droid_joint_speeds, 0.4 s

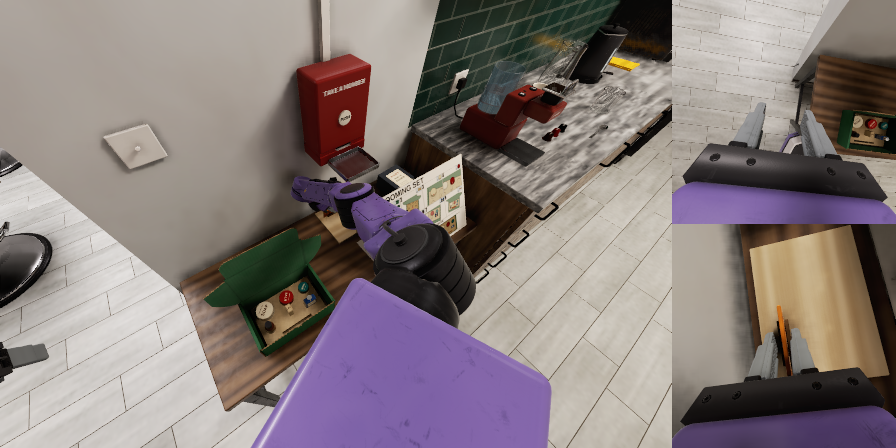R joints 47 43 109 28 25 79 91, 456 -650 47, -24 -52 -82, -91 41 0, 22. L joints 127 38 46 104 88 52 19, 578 148 365, 38 -19 -91, -43 -90 1, 50. Torso joints 831. Base. Head -59 53. Camera 89 -64 839, 31 -52 -80, -86 -51 0

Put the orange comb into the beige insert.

[-0.01, 0.03, -0.01, 0.05, 0.00, 0.01, 0.00, 1.00, 0.00, 0.00, 0.00, 0.00, 0.00, 0.00, 0.00, 0.47, 0.000, 0.000, 0.000, 0.000, 0.00, 0.00]
